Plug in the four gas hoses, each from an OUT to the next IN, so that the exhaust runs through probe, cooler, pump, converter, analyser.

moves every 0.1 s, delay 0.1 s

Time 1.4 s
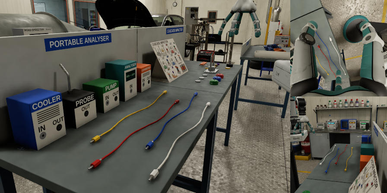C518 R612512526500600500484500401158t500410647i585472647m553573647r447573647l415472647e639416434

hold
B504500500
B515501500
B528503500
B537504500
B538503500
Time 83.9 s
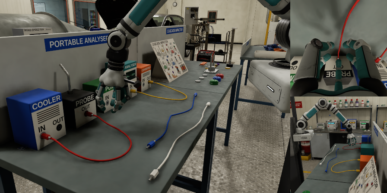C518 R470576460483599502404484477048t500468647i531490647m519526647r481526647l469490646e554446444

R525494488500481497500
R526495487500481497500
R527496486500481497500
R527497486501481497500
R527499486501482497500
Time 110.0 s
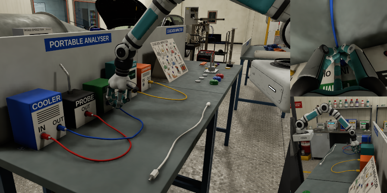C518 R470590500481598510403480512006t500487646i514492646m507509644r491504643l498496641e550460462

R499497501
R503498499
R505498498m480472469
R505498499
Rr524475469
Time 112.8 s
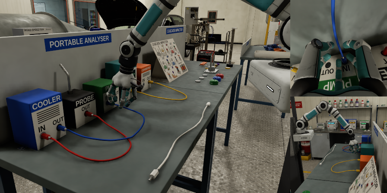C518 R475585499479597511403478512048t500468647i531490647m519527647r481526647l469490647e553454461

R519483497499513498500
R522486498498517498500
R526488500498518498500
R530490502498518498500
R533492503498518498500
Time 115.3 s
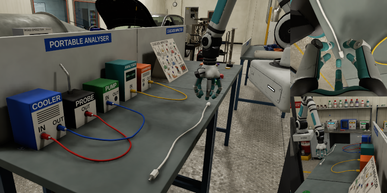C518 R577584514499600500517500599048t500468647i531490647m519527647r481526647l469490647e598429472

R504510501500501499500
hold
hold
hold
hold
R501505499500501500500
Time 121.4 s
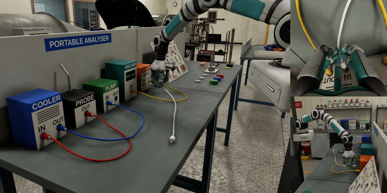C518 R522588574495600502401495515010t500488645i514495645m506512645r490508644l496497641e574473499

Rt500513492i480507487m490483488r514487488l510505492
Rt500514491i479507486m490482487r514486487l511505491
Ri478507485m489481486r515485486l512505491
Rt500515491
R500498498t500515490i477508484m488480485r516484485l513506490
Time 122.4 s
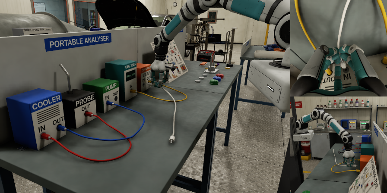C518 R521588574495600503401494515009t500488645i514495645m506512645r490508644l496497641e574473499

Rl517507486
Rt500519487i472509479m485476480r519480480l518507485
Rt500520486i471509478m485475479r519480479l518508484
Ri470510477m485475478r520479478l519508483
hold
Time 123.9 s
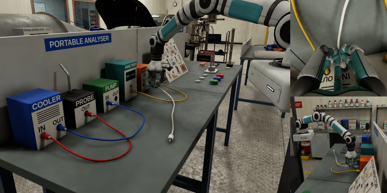C518 R517589576497600501401497514009t500488645i514495645m506512645r490507644l496497641e571480500

R497499501
R497498501
R498498500t500518488i473509480m486477481r518481481l517507486
R498498501t500513492i479507487m490482488r514487488l511505492
Rt500516489i475508483m488479484r517484484l514506488
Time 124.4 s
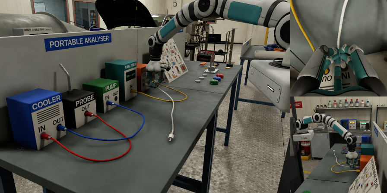C518 R516589577497600501401497514009t500488645i514495645m506512645r490507644l496497641e570483501

Rt500519487i472510479m485476480r519481480l518508485
Rt500522484i468511474m484474476r521479477l521509481
Rt500525481i465512470m482471472r523477473l524510477
R498498500501500501500t500527480i463512467m481470469r524475470l526511474
R496498500502500504500
R493498501503500507500m481470469
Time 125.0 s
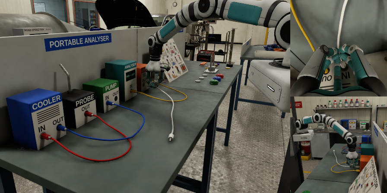C518 R515589578497600502401496513007t500488645i514495646m506511644r490505643l496497641e570483501

R492498503504500509500t500526480
R491498504505500509500
R492498504505500509500
R490497505505500509500
R488495506
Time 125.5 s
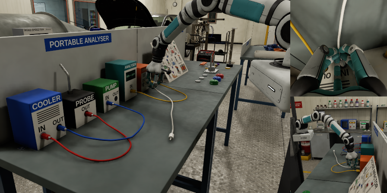C518 R513590579481598509403480513007t500488645i514495646m506510644r490504643l496496641e573477500

R486495506502500503500t500527479
R486496506
R490497504
R496496501i463513466
R500497499
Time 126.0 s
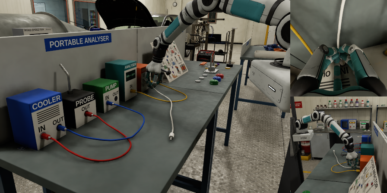C518 R511590579480597509403479512006t500487645i514494646m506509644r491503643l497495641e573478500

R504497497
R507497496
R505498496
hold
hold
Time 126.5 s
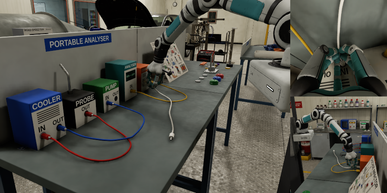C518 R513590578479597510403478512007t500488645i514496645m505510644r490504643l496496641e574474500

R502498499t500526480i464512468m481471470r522476471l525511475
R501498500t500516488i474508479m487480481r516484482l515508486
Rt500496498i497501495m501499496r502503497l493500500
R502498499t500482502i515495501m512513502r491518503l475494506
Rt500479503i518494502m514516503r489521504l472493507
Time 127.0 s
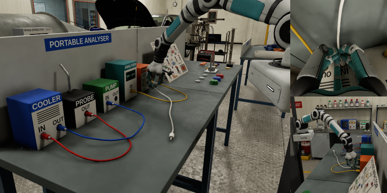C518 R513590578479597510403478512011t500486644i515497644m507512644r489506643l495496639e574474500

R502498499t500480503i519492503m512515504r489521504l474494507
Rt500493500i509496501m505507501r494516501l489497502
R501499499t500500499i502499500r499509500l497499500
R501499499t500502500r501507501l501500500
R503498499i498501500
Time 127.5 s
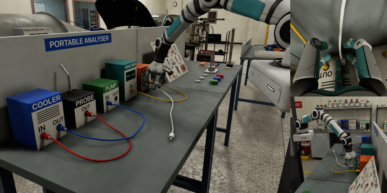C518 R514590579479597510403477512052t500467646i532490646m519526646r478528646l469490647e574474500

R503496498r503502501
R504493498t500501500i499500500
R506486495r504499500
R509479492500499500500r503498500
R511477487500493499500r501496499
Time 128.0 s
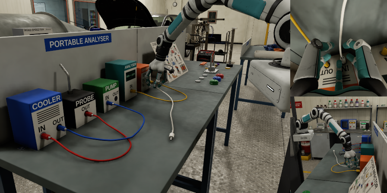C518 R516586577479597510403477512051t500468647i530490646m519526646r481530647l469490647e575470499

R511481481499486498500
R510485475499482497500r500497500
R509488470499481497500
R508490464499481497500r500499500
R508492460499482497500
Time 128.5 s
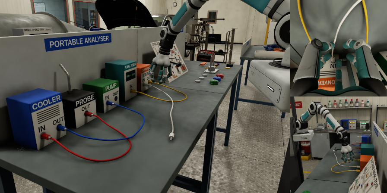C518 R521577565481598503403481484048t500468647i530490646m519526646r481526647l469490647e578458494

R507493455500482497500
R507494452500481497500
R506495449500481497500
R505496447500482497500
R505496445500482498500
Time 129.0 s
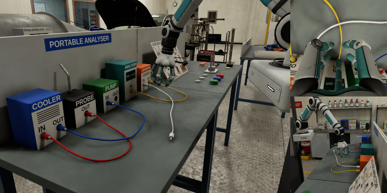C518 R524575539486599498414487451048t500468647i530490646m519526646r481526647l469490647e580445482

R505497445500482498500
R504498445500483497500
R503498445500483497500
R503499446501482498500
R504500446501482498500
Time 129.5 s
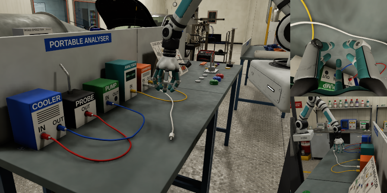C518 R527574506492600496437492423048t500468647i530490646m519526646r481526647l469490647e580433465

R504502445501483498500
R503503445501483498500
R503504446501483498500
R503505446501482498500
R503508448501482498500
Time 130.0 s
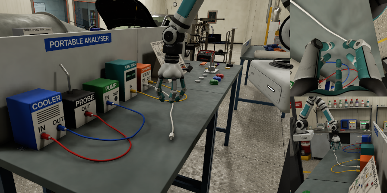C518 R528576479497600497462496407048t500468647i530490646m519526646r481526647l469490647e580429454

R503511451502482499500
R503515456502482499500
R503517463501484499500
R502518476500490500500
R501517488500495500500
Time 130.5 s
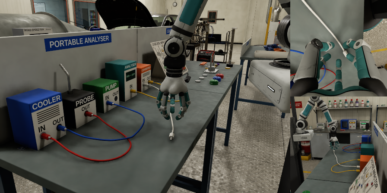C518 R529583455500600500493500400048t500468647i530490646m519526646r481526647l469490647e574429443

R501510496
R502503499
hold
R501499501
hold
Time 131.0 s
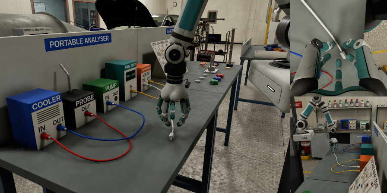C518 R529587453500600500496500400048t500468647i530490646m519526646r481526647l469490647e570432443

hold
R501499502
R501500502
R500500502
hold
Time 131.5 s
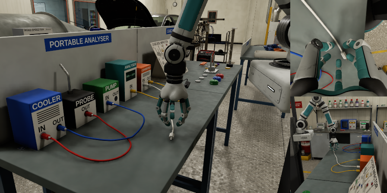C518 R529588453500600500496500400048t500468647i530490646m519526646r481526647l469490647e570432443

hold
R502499500
R501502500500498500500
R499508501500495500500
R497513501500493500500
R497515501500492501500
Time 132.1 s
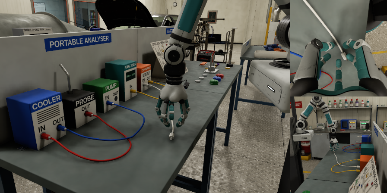C518 R528590454501600500501500400048t500468647i530490646m519526646r481526647l469490647e567435444

R499514501500494501500
R500512501
R501509500500499500500t500503500i497501500m499498500r502497500l504501500
R501506500t500507500i494502500m497495500r504494500l507502500
R501503501t500510500i491503500m495492500r506492500l510503500
